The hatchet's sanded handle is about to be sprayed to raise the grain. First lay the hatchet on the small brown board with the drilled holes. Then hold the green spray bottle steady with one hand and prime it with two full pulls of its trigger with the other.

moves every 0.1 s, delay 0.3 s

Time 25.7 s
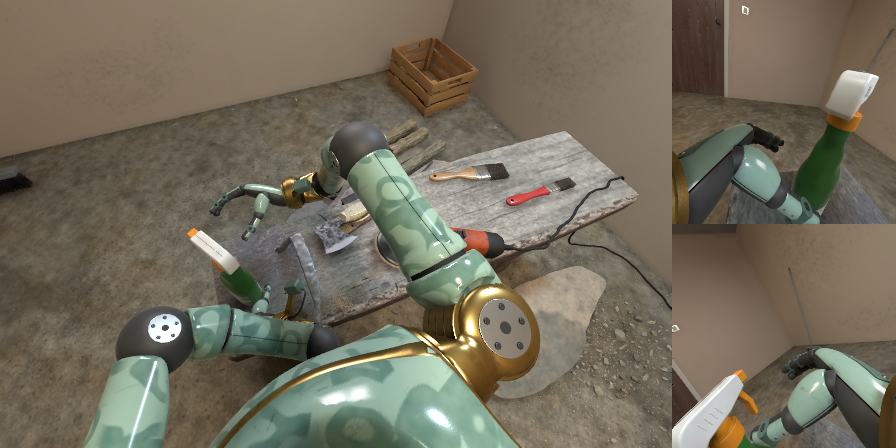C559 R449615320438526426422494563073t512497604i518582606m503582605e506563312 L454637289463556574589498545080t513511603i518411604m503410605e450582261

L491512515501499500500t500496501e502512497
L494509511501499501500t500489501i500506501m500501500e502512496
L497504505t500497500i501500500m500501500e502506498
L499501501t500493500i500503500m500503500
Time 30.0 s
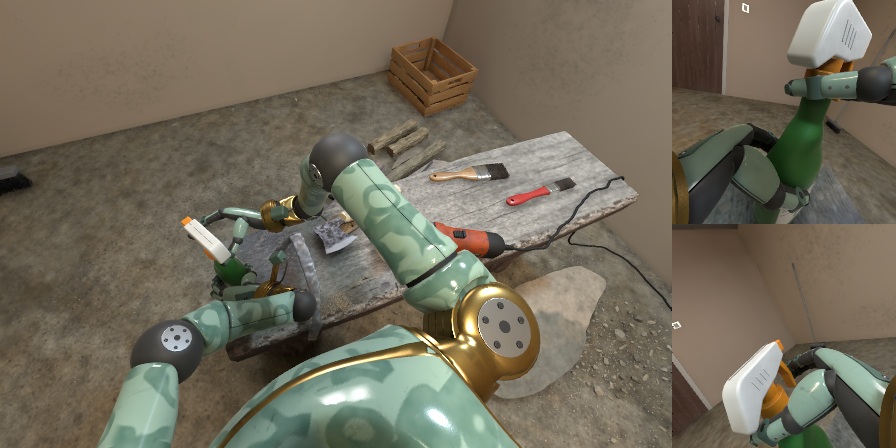C559 R440619309439526425422495562073t512497604i518582606m503582605e500564308 L444645306460553575588499548048t512491605i518429605m503431605e451590259

Rm500495500 L500499499
Rt500504500i500497500m500495500
Rt500505500i500497500m500495500
Ri500497500m500495500
R502500498t500504500i500502500m501500500
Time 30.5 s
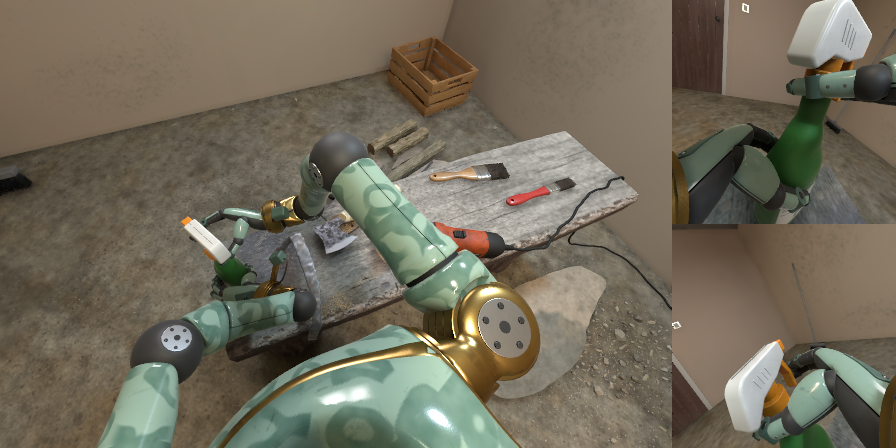C559 R440619309439526425422495562064t513501605i518578606m503578605e500564308 L444645306460553575588499548048t512491605i518429605m503431605e451590259

R503500497t500507500i500496500m500497500
Rt501523498i500484500m500492499
R502499497t503537492i499472498m500484498
Rt503540489i499471496m500484497
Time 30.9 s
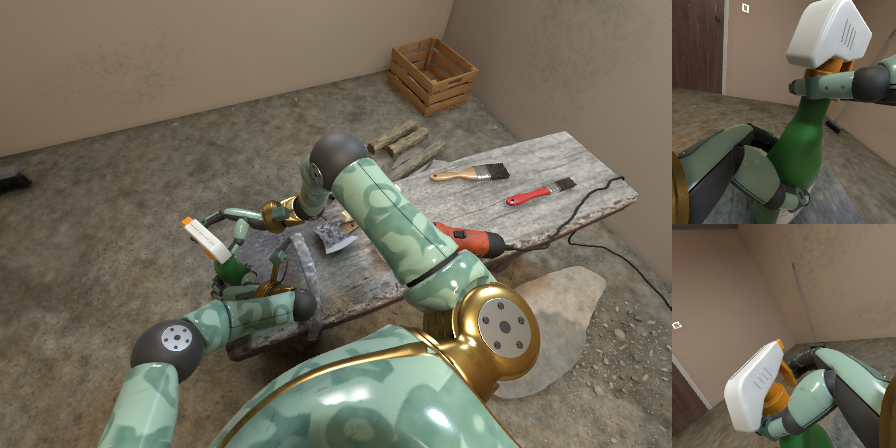C559 R441619308439526425422495562059t513505605i518578606m504575605e500564308 L444645306460553575588499548048t512491605i518429605m503431605e451590259

Rt503539486i500470493m500484497
R500498499501499501500t503538485i501469492m500487497
Rm501487497
Rt502539484
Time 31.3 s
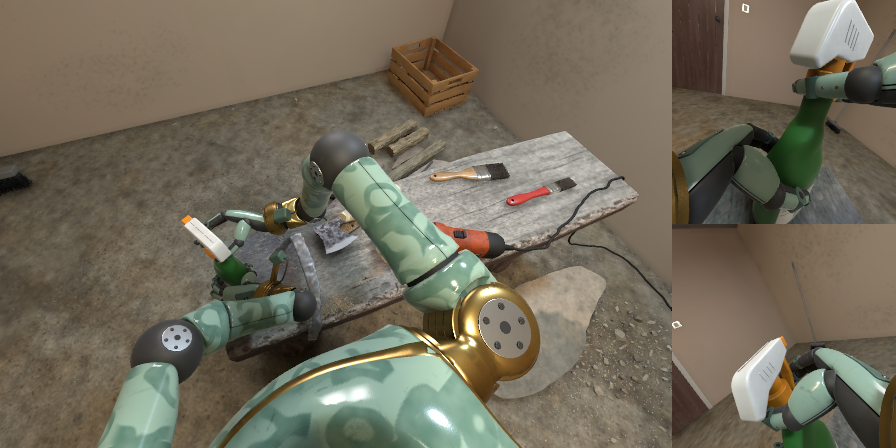C559 R441619307439526425422495562040t514515605i516570606m503565604e501563308 L444645306460553575588499548048t513491605i518429606m503431605e451589258

Ri500472493 Lt504475495m500508499
hold
hold
R500499500t500522495i500485498m500494499
R499499501t500500501i500499500m500499500
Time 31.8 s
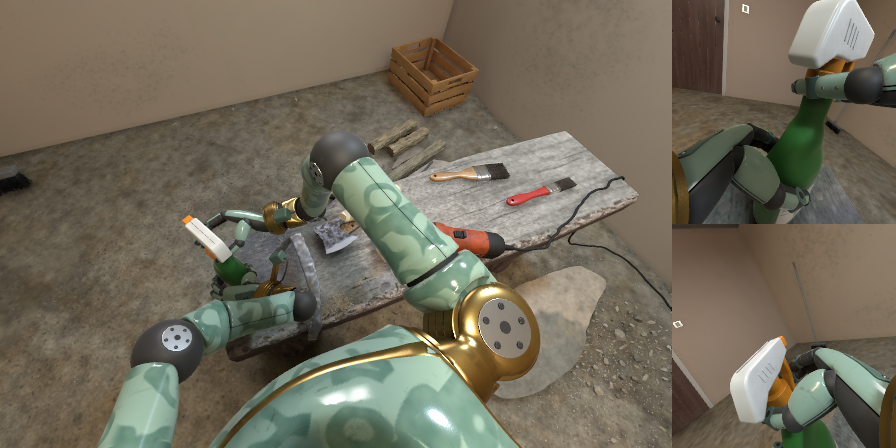C559 R441619307439526425421495562039t514514604i518569605m504563604e501563308 L444645306460553575588499548048t513491604i518429606m504430605e451589258

R498498501t500499500i500501500m500501500
R498498501t500499500i500503500m500503500
R499499500t501502499i500503500m500501499
Rt501498500i500506500m501504500
R500500499t500494500i500510500m501508500
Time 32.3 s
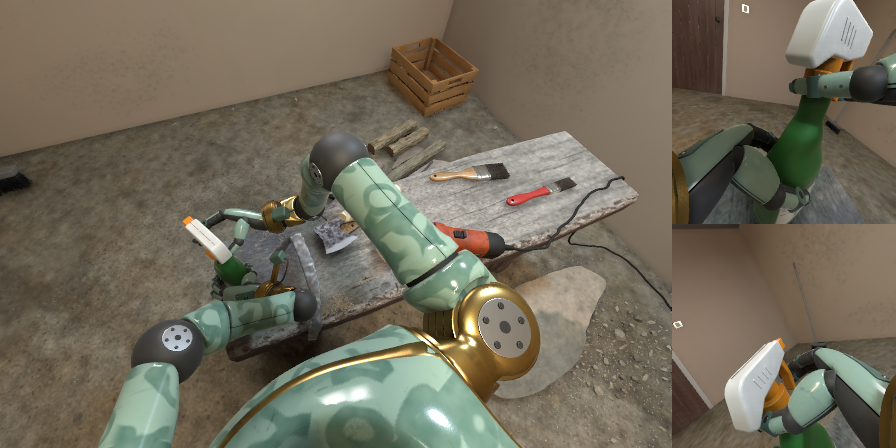C559 R440619308439526425421494562052t513506605i517572605m503568605e500564308 L444645306460553575588499548048t513491604i518429606m504430605e451590258

Ri500510499m501508500
Rt499497500i500504500m500507500
Rt499501500i500497500m500501500
Ri500494500m500498500
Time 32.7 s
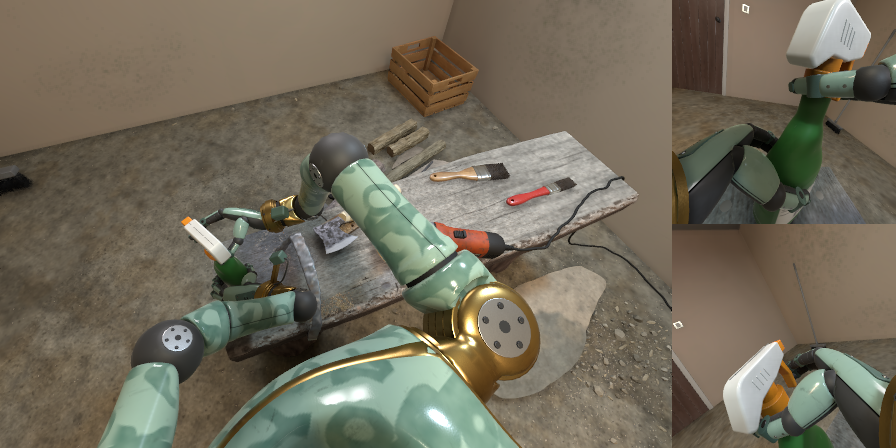C559 R440619309439526425421494562065t514501604i517581605m504576605e500564308 L444645306460553575588499548048t513491604i518429606m503430605e451590258

Ri500495500
Rt500505500i500495500m500495500
R501499498t500505500i500494500m500495500
Rt500505500m500495500
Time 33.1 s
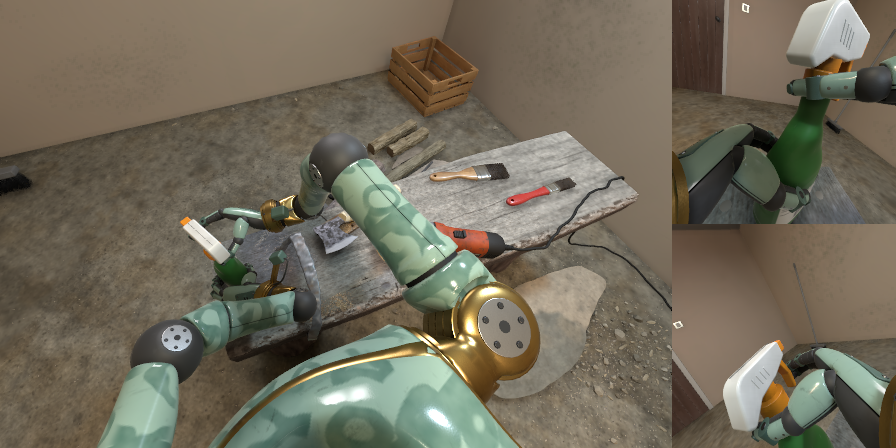C559 R440619309439526425421494561066t513500604i517579605m504579605e500564308 L444645306460553575588499548048t513491604i517429606m503430605e451590259

Rt500502500i501500500m500495500
R501500498t500501500i500498500m499500500
R502500497t501517499i500488500m500495500
R503500497t502533495i499477498m500490499
Rt503543489i499469496m500484498
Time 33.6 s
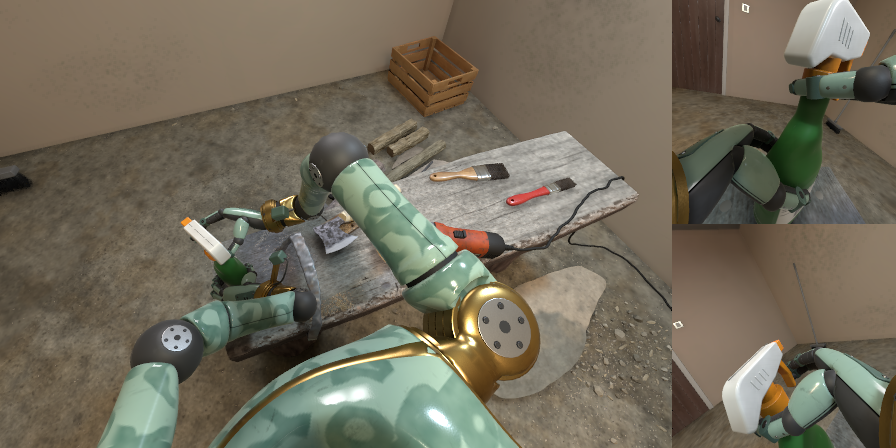C559 R440619308439526425421494561059t513503604i518576605m504574605e500564308 L444645306460553575588499548048t513491604i518429606m503430605e451590259

R501499498i499471495
R501498498t502539485i500468491m500487497
Rt502539485i501467491m500488497
hold
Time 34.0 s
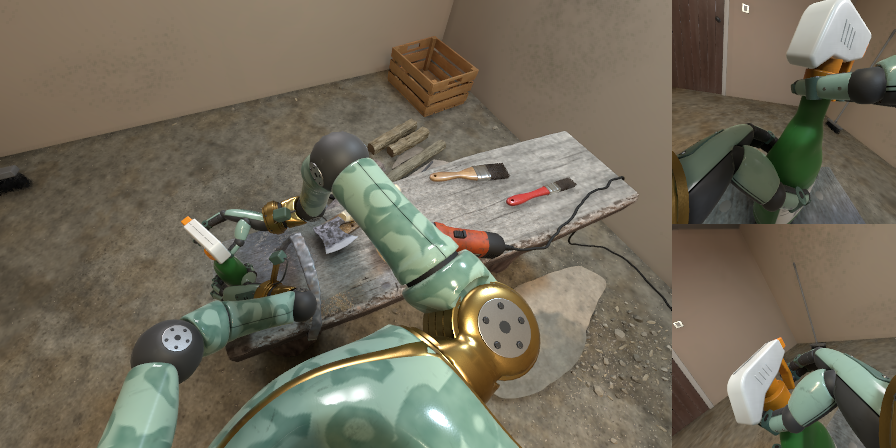C559 R441620308439526425421494561043t514513605i517571605m504566604e500564308 L444645306460553575588499548048t513491604i518429606m503430605e451590258

hold
hold
hold
R499498500t500522495i500484498m500495499
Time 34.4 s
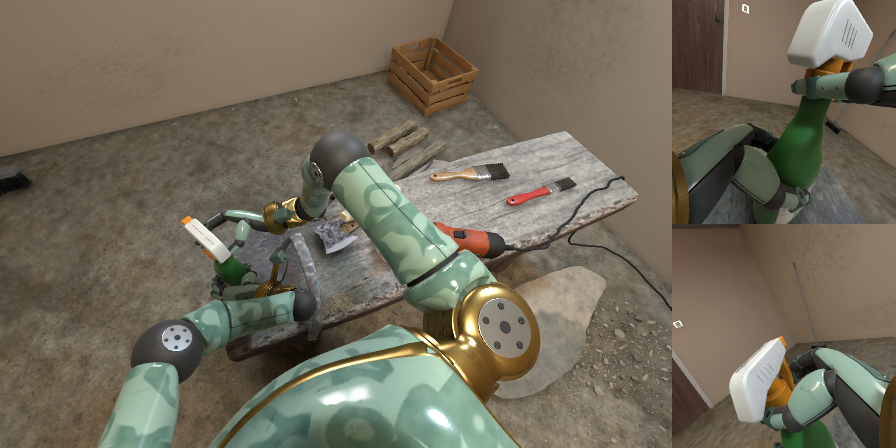C559 R441619307439526425421495561040t514513605i517569605m503563604e501563308 L444645306460553575588499548048t513491604i518429606m503430605e451589258

R498498501t500501500i500500501m500500501
R498499501t500499500i500502500m500502500
R498499500t500499500i500502500m500503500
R499499500t501502500i500502500m500501499
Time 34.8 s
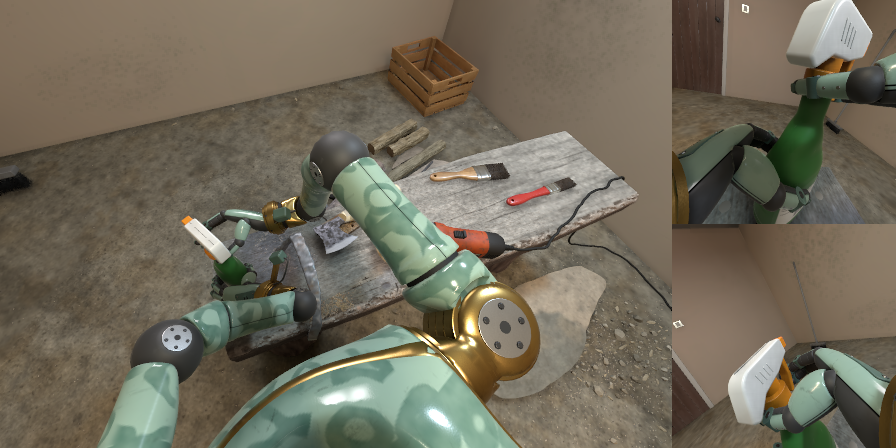C559 R441619308440526425421495561042t513512605i517569605m503563604e500563308 L444645306460553575588499548048t513491604i518429606m503430605e451589258

Rt501497500i500505500m501503500
Rt501490499i501514499m501512499
Rt500490499i501513499m501514499
Rt499493499i501508499m501512499
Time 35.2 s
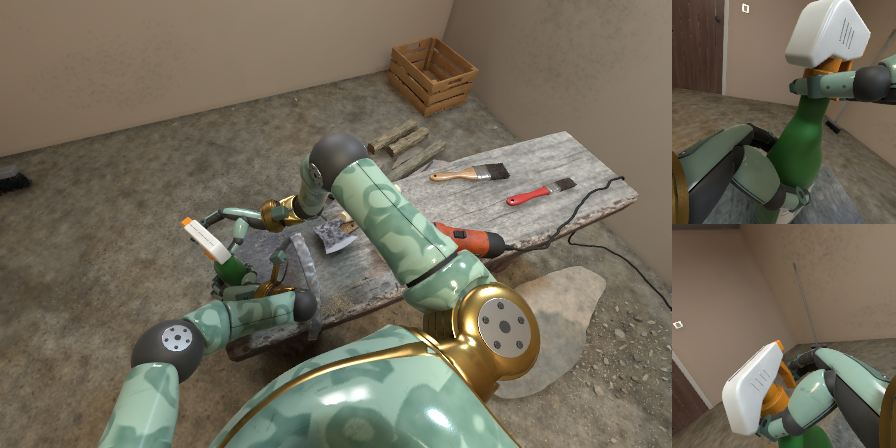C559 R440619309439526425421494561057t513503605i517575605m502572605e500564308 L444645306460553575588499548048t513491604i518429606m503430605e451590258

R500500499t499499500i500498500m500503500
Rt500497500i500499500m500502500 L500501499t502481497i499513498m500506499
R501499500t500495500i500503500m500504501 Lt500494500i500505500m500502500
R503499502 L500500498t500501500i500499500m500499500
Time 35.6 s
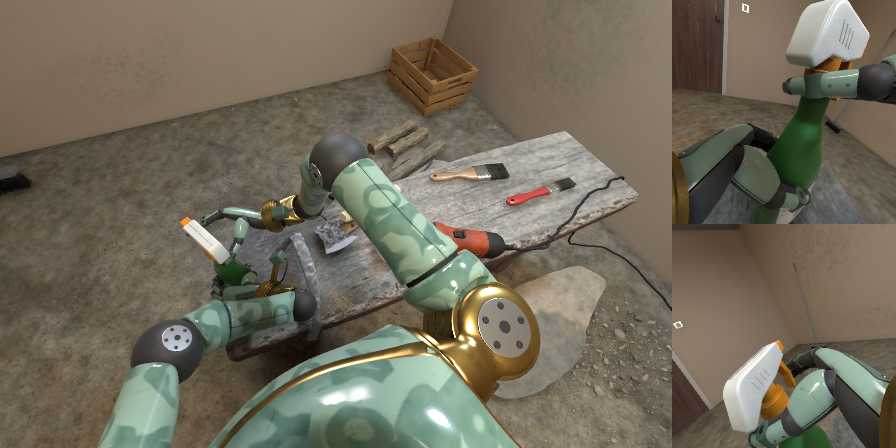C559 R440619309439526425421494561079t513494604i518587605m504585604e500564308 L444645306460553575588499548048t513491604i517429606m503430605e451590259

R505498505 L500500498t500502500i500498500m500498500
R507497507 L500500498t500502500i500496500m500496500
R509496509 Lt500503500i500496500m500495500e497503498
R510495511 L501498497t500513500i500488500m500489500
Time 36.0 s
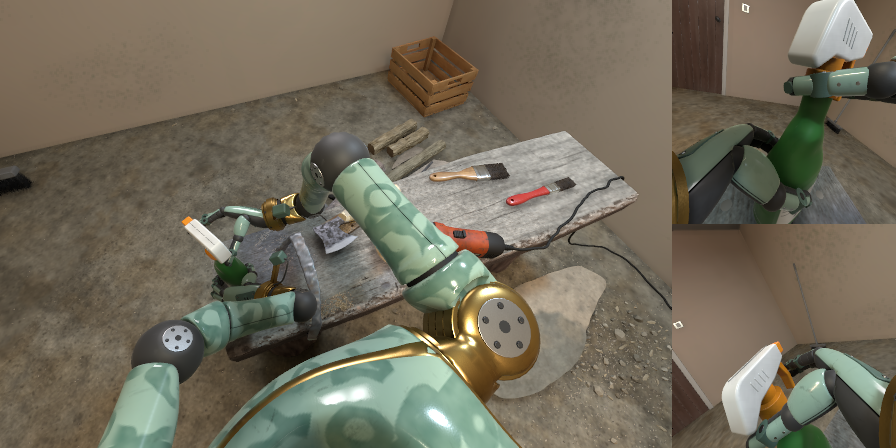C559 R441619310439526425421494561081t513490603i518589604m504589605e500564308 L444645306460553575588499548052t513493604i518428605m503430606e451590259

R510495512 L502497495t500517498i500487499m500484500
R510495511 L503495493t500514498i500489498
R510495512 L505492489t500507499i500495499
R510495512 L508489484
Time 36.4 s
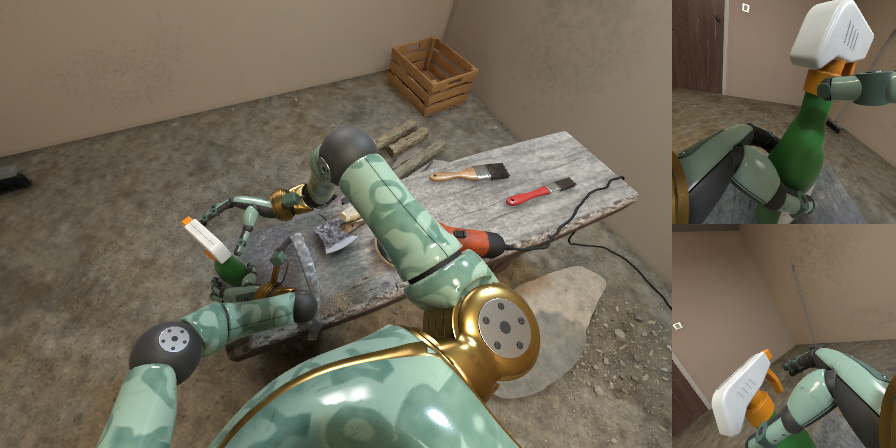C559 R445617315439526425421494561081t513490603i518588605m504589605e503563310 L445645305460553575588499548068t513501605i518418606m503421606e450590258

R510495511 L511485478
R510495511 L513481473e498488503
R509495509 L512483475e504483505
R507497506 L510487481e509481506
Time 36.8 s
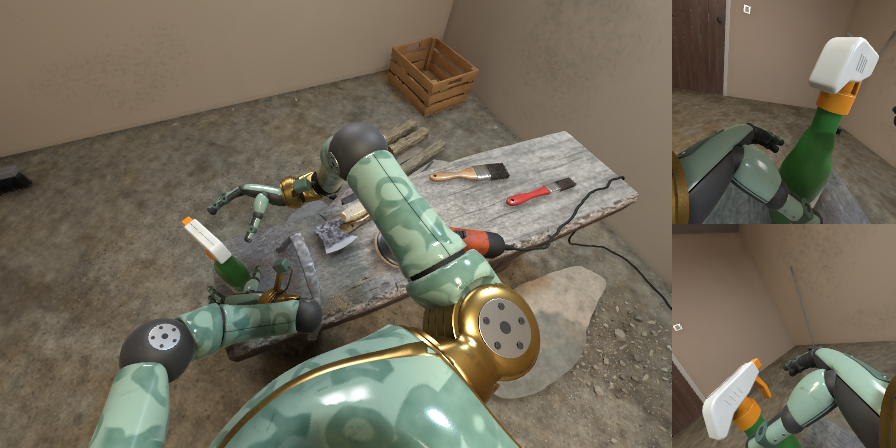C559 R449615321439526425421494561081t513490603i518588605m504589605e506563312 L448641299461553575588499547080t513511603i518411604m503411606e448588259

R503498503 L506493489
R501499500
R500500499
hold
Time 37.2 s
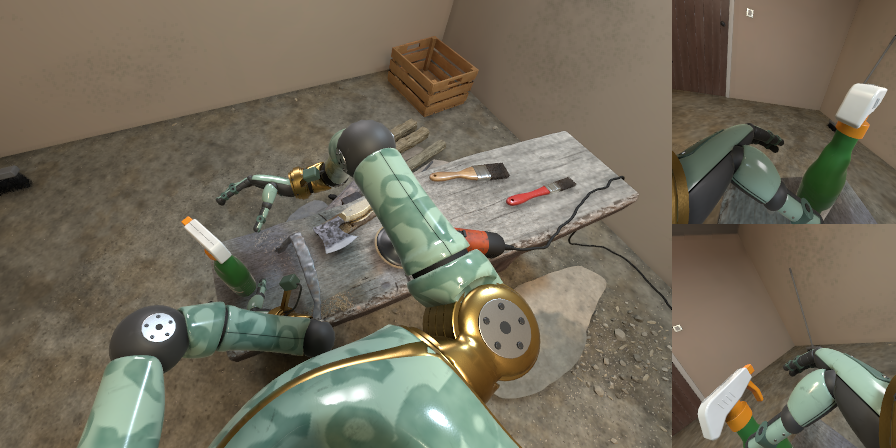C559 R453614325439526425421494561081t513490603i518588605m504589605e508563313 L452634290461553575588499547080t513511603i518411604m503411606e449581261

hold
hold
hold
hold
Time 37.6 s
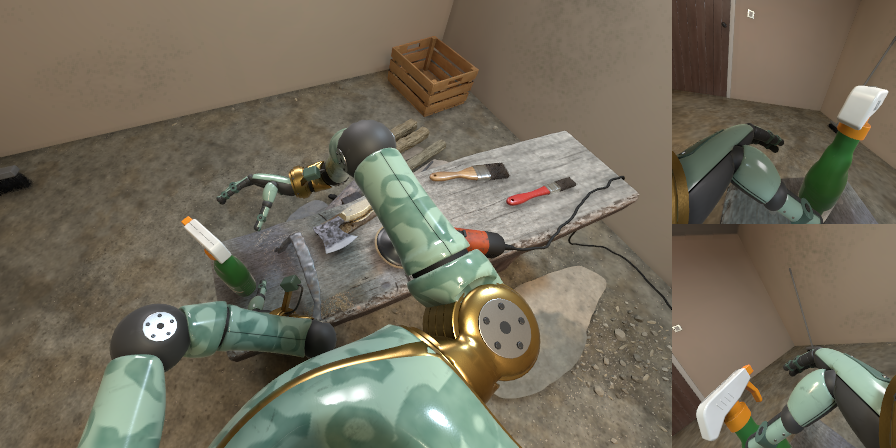C559 R453614325439526425421494561081t513490603i518588605m504589605e509563313 L452634290460553575588499548080t513511603i518411604m503411606e450581261

hold
hold
hold
hold
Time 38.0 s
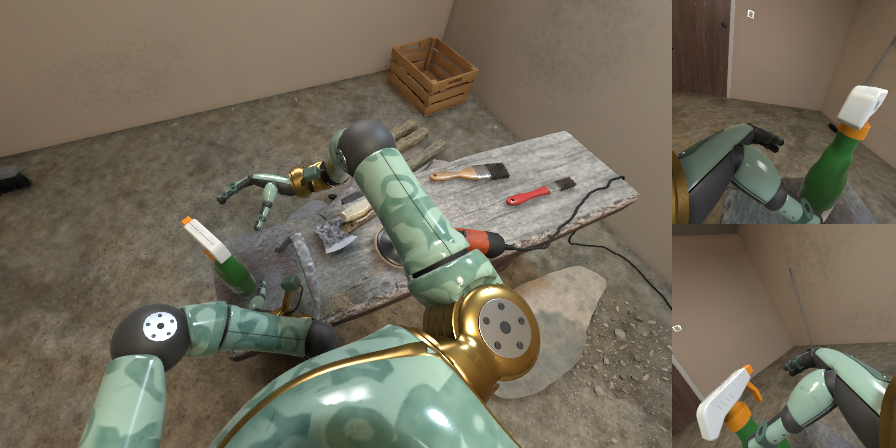C559 R453613325439526425421494561081t513490603i518588605m504589605e508563313 L452634290460553575588499548080t513511603i518411604m503411606e450581261

done
